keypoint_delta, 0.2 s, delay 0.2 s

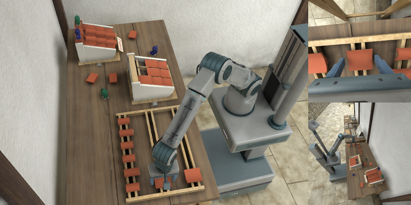R 42 1132 492, 0 100 0, -98 0 -18, 80. Base. Camera 1169, 0 79 62, 100 -1 0

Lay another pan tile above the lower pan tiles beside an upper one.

R500503500 B500500500
